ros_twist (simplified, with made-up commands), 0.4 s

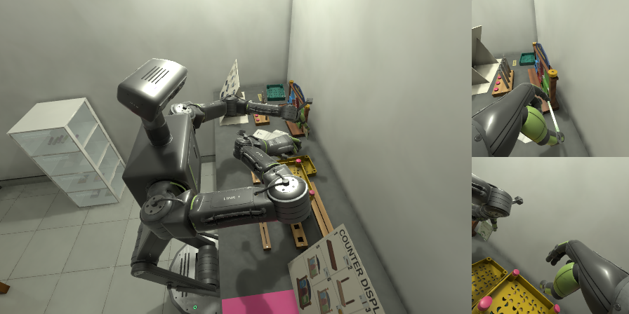R 455 86 286, 52 14 -84, 81 22 54, 39, tips 15 20 124, 23 74 125, 7 74 125, -10 40 66, -21 39 59. L 628 421 166, 59 1 -81, 1 -100 0, 48, tips 14 -3 125, 15 -87 125, 6 -44 64, -10 -42 57, -22 -41 52. Base. Camera 244 -568 925, 0 72 -69, 99 -8 -8

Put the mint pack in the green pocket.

right_twist: {linear: {x: -0.001, y: 0.001, z: 0.000}, angular: {x: 0.00, y: 0.00, z: 0.00}}
right_gripper: {position: 0.039}
right_thumb: {thumb_x: 0.000, thumb_y: 0.000, thumb_z: 0.000}
right_index: {index_x: 0.000, index_y: 0.000, index_z: 0.000}
right_middle: {middle_x: 0.000, middle_y: 0.000, middle_z: 0.000}
right_ring: {ring_x: 0.000, ring_y: 0.000, ring_z: 0.000}
right_little: {little_x: 0.000, little_y: 0.000, little_z: 0.000}
left_twist: {linear: {x: -0.064, y: 0.181, z: -0.004}, angular: {x: 0.00, y: -0.14, z: 0.03}}
left_gripper: {position: 0.032}
left_thumb: {thumb_x: 0.000, thumb_y: 0.000, thumb_z: 0.000}
left_index: {index_x: 0.000, index_y: 0.000, index_z: 0.000}
left_middle: {middle_x: 0.000, middle_y: 0.000, middle_z: 0.000}
left_ring: {ring_x: 0.000, ring_y: 0.000, ring_z: 0.000}
left_little: {little_x: 0.000, little_y: 0.000, little_z: 0.000}
cmd_vel: {linear: {x: 0.000, y: 0.000}, angular: {z: 0.000}}
